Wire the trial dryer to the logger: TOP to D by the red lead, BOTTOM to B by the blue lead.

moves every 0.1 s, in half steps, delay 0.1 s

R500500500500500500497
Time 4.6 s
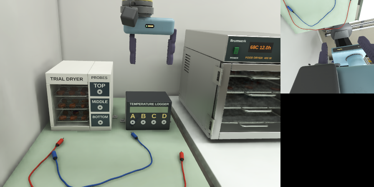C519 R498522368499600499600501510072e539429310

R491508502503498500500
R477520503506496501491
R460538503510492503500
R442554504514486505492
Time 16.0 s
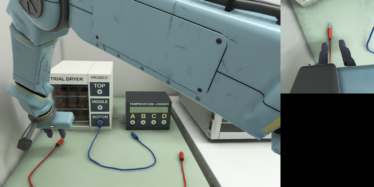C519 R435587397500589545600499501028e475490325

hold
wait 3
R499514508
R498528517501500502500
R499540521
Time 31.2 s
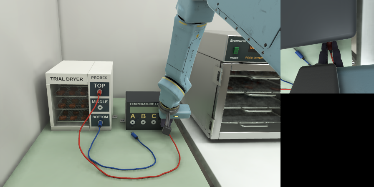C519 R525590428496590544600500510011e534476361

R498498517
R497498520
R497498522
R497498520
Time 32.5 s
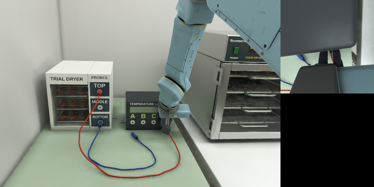C519 R525590429496589545599500510011e534477362

hold
hold
R500500500500500500513
hold
hold
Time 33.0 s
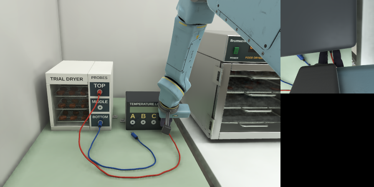C519 R525590429495589545599500510020e534477362

hold
hold
hold
R498486491
R495470481500498500500
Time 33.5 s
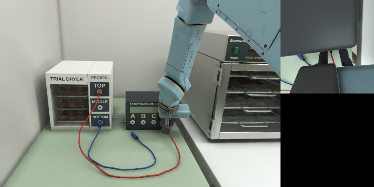C519 R525590429495589545599500510024e534477362

R487458470500494500500
R476460463500488500500
R455480461500478500500
R438504462500470500500
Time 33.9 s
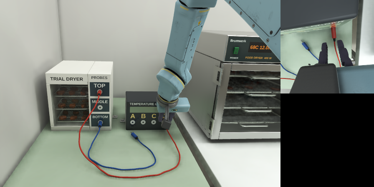C519 R521582422492589545599500517024e533469357

R430518465500466500500
R433516465501468502500
R440514468501472502500
R451512472500476500500
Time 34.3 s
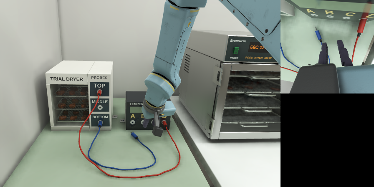C519 R507585415482589542592500540024e528468355

R465510481500482500500
R479506489500488500500
R489502496
R497500500
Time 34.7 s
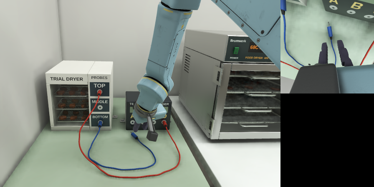C519 R500587411477589539586500551024e526469355

hold
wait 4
R497514510
R496528518
R493540523500502500500
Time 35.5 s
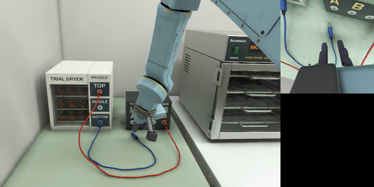C519 R499589412477589539586500551024e525472357

R490542523
R491536517
R494522512
R496510505
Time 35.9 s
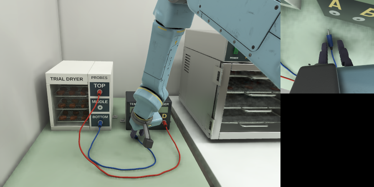C519 R498596416477589539587500550024e524479360

hold
hold
R502500499500500500475
hold
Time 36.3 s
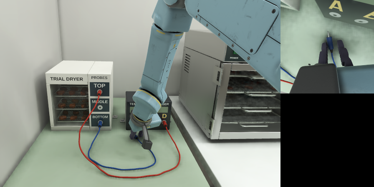C519 R497597417477589540587500550024e523480360

R500500500
hold
hold
hold
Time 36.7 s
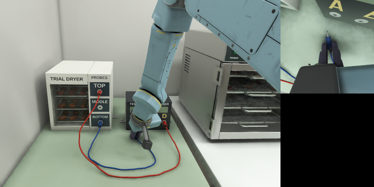C519 R497597417477589540587500550011e523480360

hold
hold
R501482502500502500500
R504466502500506500500
R508472501500516500500
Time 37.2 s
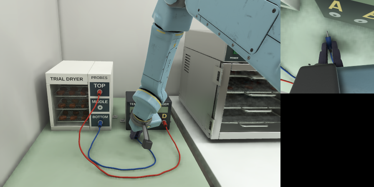C519 R498596417477589540587500549011e524479360

R512486503497528500500
R515496506497536500500
R518498507500536500500
R515502506502534499500
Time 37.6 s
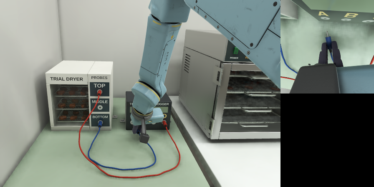C519 R500592418485589542595501532011e520476356

R513502507500528500500
R509502511500520500500
R507504515500512500500
hold
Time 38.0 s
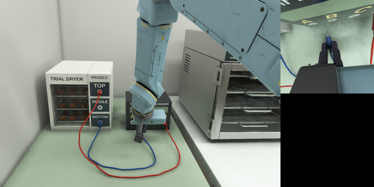C519 R503592420494589545599501512011e513478354

hold
hold
hold
hold
hold
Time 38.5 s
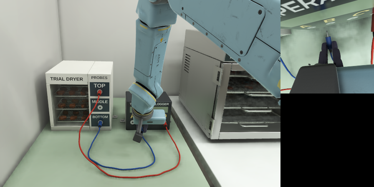C519 R503593421495589545600501510011e513478354

hold
R501498502
R504496505
R506494505
R508492507
R508492507502500499500
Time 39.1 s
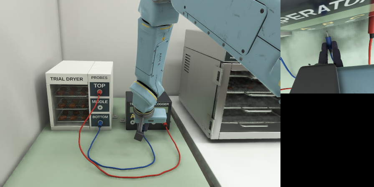C519 R504592421495589545600501510011e514478355

R508494507
R505494506
R504496509
R502498509
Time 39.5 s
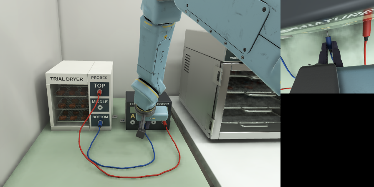C519 R506590423496589545600500510011e516477355

R500500510
R500500510
R499500511
R499500511
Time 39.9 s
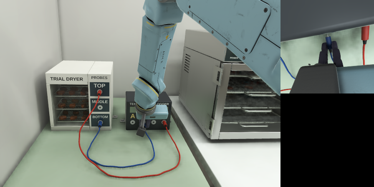C519 R506590425496589545600500510011e518478356

R500500513
R498498514
R498498517
R499498518
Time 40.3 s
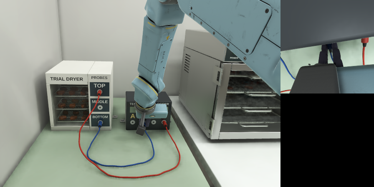C519 R505590427496589544600500510011e519479357

R499498518
R497498520
hold
hold
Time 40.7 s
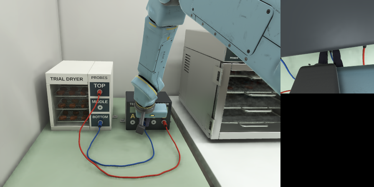C519 R505590427496590543600500509011e519479358

R499498508
R500498500
R500498497
hold
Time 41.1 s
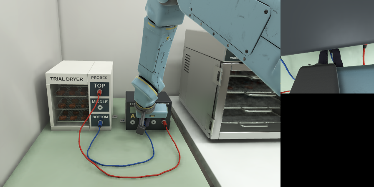C519 R505590427495589545600500510011e519479357

hold
R500500500
hold
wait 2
R500500500500500500514
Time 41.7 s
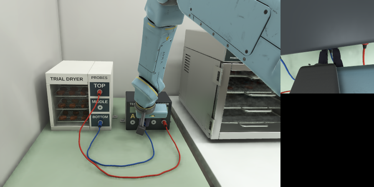C519 R505590427496589545600500510011e518479357

hold
hold
hold
hold
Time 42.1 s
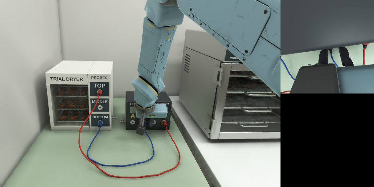C519 R505590427495589545600500510025e518479357

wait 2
R500486490
R498468481500500500503
R500448470499500498503
R504436462499500498510
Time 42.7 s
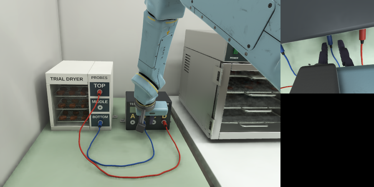C519 R505586425495589545600500510028e518476355

R505426451497500500500
R506422445493502500507
R506428448492502499500
R506438452493500498503
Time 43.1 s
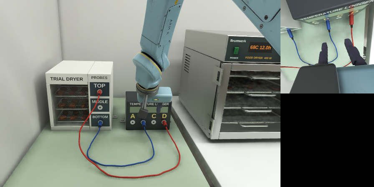C519 R507568413497591542600500509042e522457343

R504454462494500499500
R502468476496500501500
R503486490
R500496497
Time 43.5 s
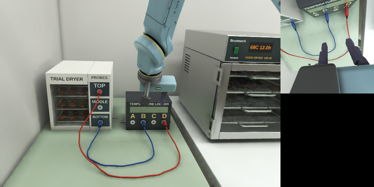C519 R507560407497592539600500509044e525450338

hold
hold
hold
hold
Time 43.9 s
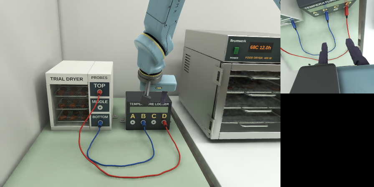C519 R507560407497592539600500509044e526450338

hold
hold
hold
hold
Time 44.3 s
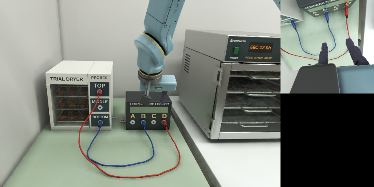C519 R507560407497592539600500509044e526450338

done
